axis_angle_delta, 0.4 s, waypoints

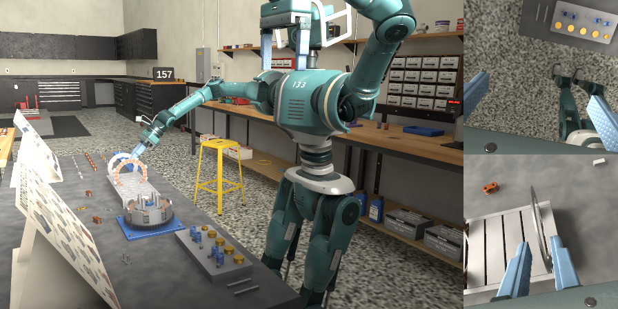R 563 -450 989, 70 1 -71, 1 -100 0, 22. L 435 408 1361, 0 0 -100, 0 -100 0, 110. Base. Camera 878 1043 1355, -45 -86 -23, -89 46 1

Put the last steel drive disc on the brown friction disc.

right position: 0.0 0.0 0.0; rotation: 0.73 -0.68 -0.09 0.5; gripper: 0.0
left position: 0.0 0.0 0.0
